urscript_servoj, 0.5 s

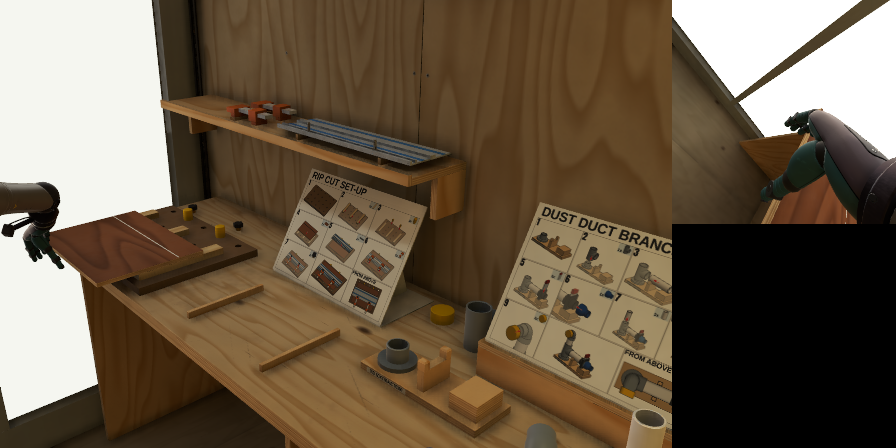R joints 8 49 52 78 -11 44 -76, 565 313 56, 26 -1 -97, -21 98 -7, 96, tips 15 -12 123, 21 105 124, 4 106 126, -12 106 122, -28 104 102. Torso joints 538. Base. Camera 63 -1423 811, 61 70 -37, 75 -66 -1
servoj([0.1360, 0.8598, 0.9133, 1.3687, -0.1873, 0.7728, -1.3266])
rq_move(0)
set_thumb([0.015, -0.012, 0.123])
set_index([0.021, 0.105, 0.124])
set_middle([0.004, 0.106, 0.126])
set_ring([-0.012, 0.106, 0.122])
set_little([-0.028, 0.104, 0.102])
set_torso([0.538])
set_base([0.000, 0.000, 0.0000])

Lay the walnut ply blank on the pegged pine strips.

servoj([0.0865, 0.9283, 0.8838, 1.2411, -0.2104, 0.8237, -1.3465])
set_thumb([0.015, -0.013, 0.123])
set_ring([-0.012, 0.107, 0.122])
set_little([-0.028, 0.105, 0.102])
